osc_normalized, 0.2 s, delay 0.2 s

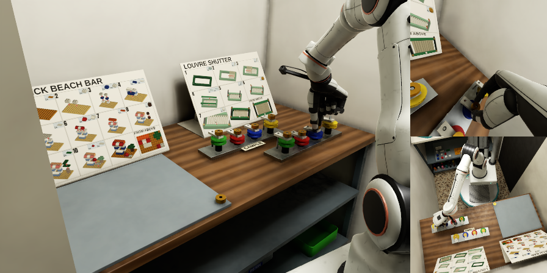R 614 -369 896, 0 -1 -100, 37 -93 1, 8, tips 18 46 177, 25 87 178, 9 63 99, -14 59 88, -31 58 80. Base. Camera -155 471 1330, 81 -41 -41, -45 -89 -1

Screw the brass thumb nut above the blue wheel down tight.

[0.000, 0.000, 0.000, 0.000, 0.000, 0.000, 0.79, -0.013, -0.061, 0.009, -0.003, 0.062, 0.010, 0.000, 0.000, 0.000, 0.000, 0.000, 0.000, 0.000, 0.000, 0.000, 0.000, 0.000, 0.000]
